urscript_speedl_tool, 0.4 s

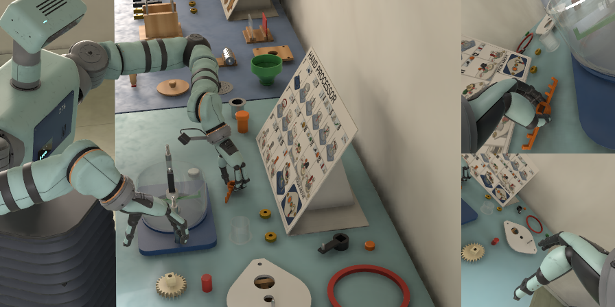R -170 852 1034, 0 100 0, 99 0 12, 81, tips 13 -10 103, 18 89 104, 3 89 105. L -36 1065 1494, 0 100 1, -73 -1 69, 21, tips 13 -21 104, 20 -54 106, 5 -55 105. Base. Camera 1082, -2 55 84, 100 4 0

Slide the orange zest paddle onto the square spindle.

speedl(in_tool([0.000, 0.000, 0.000, 0.00, 0.00, 0.00]), a=5) # right
rq_move(0) # right
set_thumb([0.000, 0.000, 0.000]) # right
set_index([0.000, 0.000, 0.000]) # right
set_middle([0.000, 0.000, 0.000]) # right
speedl(in_tool([0.013, 0.004, -0.189, -0.02, 0.08, -0.15]), a=5) # left
rq_move(235) # left
set_thumb([0.000, 0.000, 0.000]) # left
set_index([0.000, 0.000, 0.000]) # left
set_middle([0.000, 0.000, 0.000]) # left
set_base([0.000, 0.000, 0.000])
